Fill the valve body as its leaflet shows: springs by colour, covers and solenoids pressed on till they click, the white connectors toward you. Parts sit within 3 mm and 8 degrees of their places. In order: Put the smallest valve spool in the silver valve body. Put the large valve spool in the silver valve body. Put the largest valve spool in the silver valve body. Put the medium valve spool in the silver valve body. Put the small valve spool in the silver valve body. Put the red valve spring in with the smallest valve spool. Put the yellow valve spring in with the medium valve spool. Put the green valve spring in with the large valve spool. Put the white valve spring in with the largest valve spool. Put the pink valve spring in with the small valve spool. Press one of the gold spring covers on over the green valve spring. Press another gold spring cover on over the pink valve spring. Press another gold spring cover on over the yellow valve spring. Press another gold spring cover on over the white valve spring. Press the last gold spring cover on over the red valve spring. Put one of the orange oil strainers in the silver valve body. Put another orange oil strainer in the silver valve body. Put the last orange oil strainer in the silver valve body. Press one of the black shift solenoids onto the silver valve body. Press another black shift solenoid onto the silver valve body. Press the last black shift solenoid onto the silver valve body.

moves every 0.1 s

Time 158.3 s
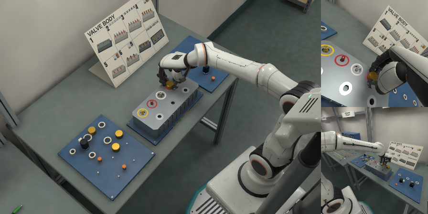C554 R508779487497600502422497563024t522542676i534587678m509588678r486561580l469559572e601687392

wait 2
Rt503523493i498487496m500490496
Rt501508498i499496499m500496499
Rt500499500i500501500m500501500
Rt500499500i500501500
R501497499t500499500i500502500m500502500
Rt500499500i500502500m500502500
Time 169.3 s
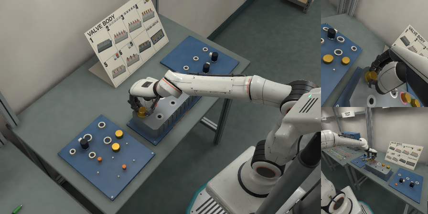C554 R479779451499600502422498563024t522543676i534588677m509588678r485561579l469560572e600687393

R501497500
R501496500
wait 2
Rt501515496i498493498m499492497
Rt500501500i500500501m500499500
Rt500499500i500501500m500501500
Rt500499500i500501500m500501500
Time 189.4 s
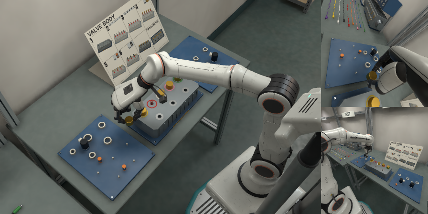C554 R467772436499600500403499477014t522542676i523590678m509564589r486561579l469559572e587688400

R515492516501517500500t504530490
R515492515501517500500
R514491515501517500500
R514491516501517499500
R515492516501517499500
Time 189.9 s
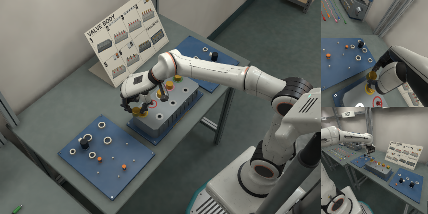C554 R474768445499600500401499510014t523542676i523590678m509564589r486561579l469559572e596687395

R515492517501517500500
R516493517501517500500
R516493518501517499500
R517494519501518499500
R518497521501517499500
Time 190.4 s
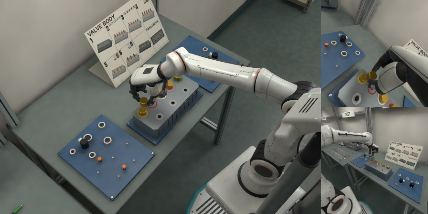C554 R482765455499600500410499543014t523542676i523590678m509564589r486561579l469559572e602687392

R519504522501517499500
R518511521501516499500
R513517513501511499500
R506518506501505499500
R502513502
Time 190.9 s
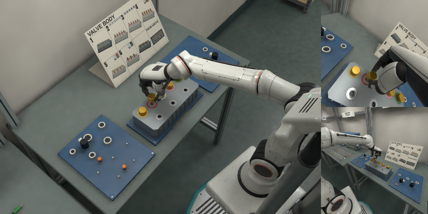C554 R489771463499600500422499563014t523542676i523590678m509564589r486561579l469559572e603687391

hold
hold
hold
R501504499501500500500
R501509499
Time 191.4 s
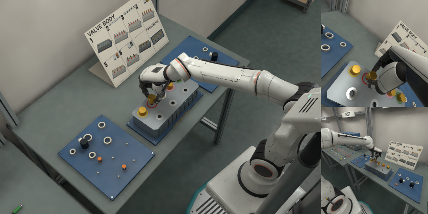C554 R489773464500600501422499563014t523542676i523590678m509564589r486561579l469559572e603687391

R501511500501500500500
R501510501
R501509500
R501507500
R501504500
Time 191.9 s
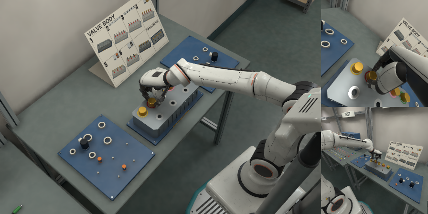C554 R489779464500600502422499563014t523542676i523590678m509564589r486561579l469559572e602687392

R501504500t504530490
hold
hold
R501500500
R501497500
R501496500
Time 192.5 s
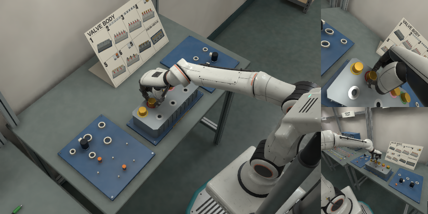C554 R489779464500600502422499563014t523542676i523590678m509564589r486561579l469559572e602687392

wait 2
Rt502515496i501485496
Rt500501500i500500501
Rt500499500i500501500
Rt500499500i500501500
R501499500t500499499i500501499
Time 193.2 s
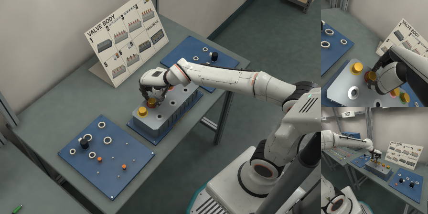C554 R489778464500600502422498563018t522540677i523593679m509564589r486561579l469559572e602687392

Rt500498499i500502499
Rt500491500i500509500m500498506r500498505l501498505
Rt499492500i499508500m500499508l500498504
Rm500500508r500497509l501498508
Rt499499500m499500509r500499506l501499504
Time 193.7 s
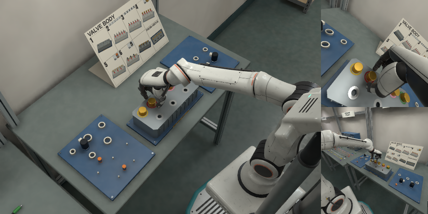C554 R489778464500600502422498563030t522531676i522601678m509563598r486558587l469556579e602687392

R501496500m499499507r500500505
R501490500m500500503r500500503l500500502
R501484500m500500503r500500503
R501481500r500500503l500500502
R501485500r500499502l501500502
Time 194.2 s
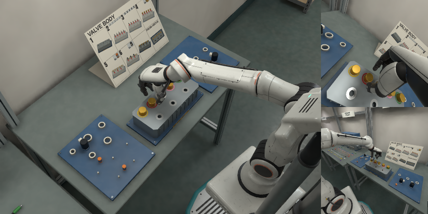C554 R489771464499600502422498563029t521531676i522602678m509562605r486558593l469556582e603687391

R501493500i499500500l501500502
Rr500499501l501500502
Rl500499502
hold
Rt500498501i500502501m500500502
Rt500489502i501514502m499501516
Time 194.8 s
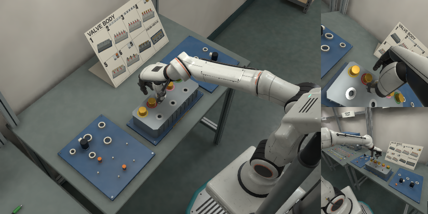C554 R489771464500600502422498563032t521530677i521605679m509561607r486557594l469555585e604687391

Rt500473502i504528502m498513544
Rt500464500i509536499m498554564
Rt500467497m498584550
Rt500480496i508516497m502568522
Rm503531502
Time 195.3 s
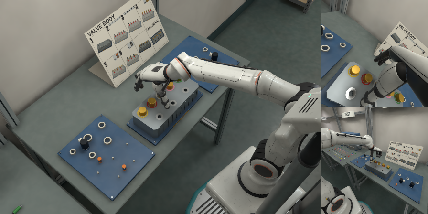C554 R489771464500600502422499563137t521486676i533646678m507644678r486557594l469555585e604687391

Rm502509500
hold
hold
R495494494500502500500t500507502i500497501m500499500
R489490486500505500500t500513502i500491501m500493500
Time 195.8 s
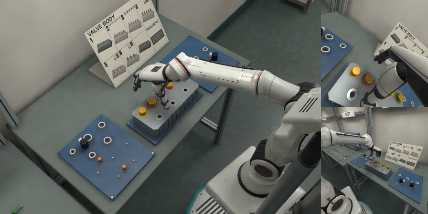C554 R489770463500600502423499564137t521486675i534648677m509649678r486557594l469555585e604687391

R481493477500509500500t500516501i500487500m500488499
R475500470500514500500t500511500i500490500m500489500
R472505468500517500500t500509500i500490500m500488500
R473505470500517500500t500511500i500488500m500488500
R475506471499518500500t500512500i500489500m500488500
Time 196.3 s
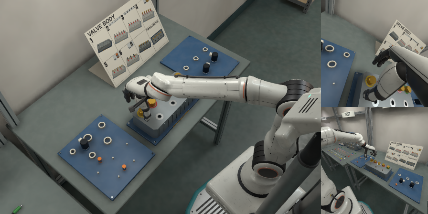C554 R474770446500600502445498584096t521509677i534625678m509628678r486557594l469555585e596687394

R476506472499519500500t500510500i500490500m500488500
R477507473500518500500t500509500i500489500m500488500
R478506474500518500500t500509500i500489500m500488500
R478506474499518500500t500509500i500488500m500488500
R478506474499518500500t500509500i500488500m500488500
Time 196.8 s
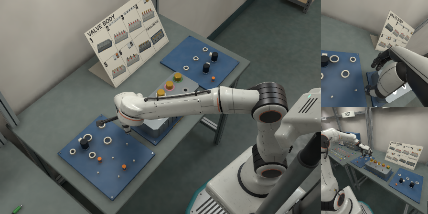C554 R461774431499600502479498598062t521524677i534607678m509608678r486557594l469555585e578690394

R478507475499518500500t500509500i500487500m500488500
R479507475499518500500t500510500i500487500m500488500
R478507474498518499500t500510500i500494500m500489500
R477507473498518499500t500510500i500495500m500495500
R475508472499518500500t500503499i500496499m500499499l501500499
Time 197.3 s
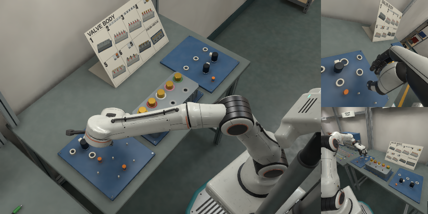C554 R449777416500600501514499599032t521539677i534592678m509592678r486557594l469555585e554700389

R475510472499518500500t501511497i499492498m500494498r500501497l501501497
R475515471499517500500t500501500i500499500m500499500r500501500l501500500
R476520472499515500500t501508499i499498500m500497500r500500498l500500499
R482522479499510500500t501513497i499495499m500495498r500500496l500500497
R491521489498505500500t500498501i500502501m500501501r500500501l500500501
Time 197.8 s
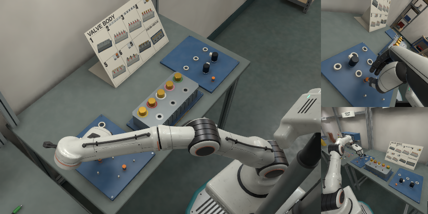C554 R437787403500600502540499591013t522552674i533585677m509586676r486557590l470556581e532721383

R497513496i501505501
hold
R501499501
hold
R501500500
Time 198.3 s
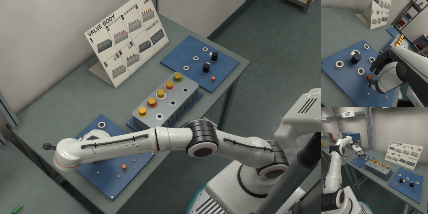C554 R436789402500600500541500591028t522542677i534591678m509591678r486557594l470555585e530723383

R501502500
R502507500
R502510500
R502509500
R501507500
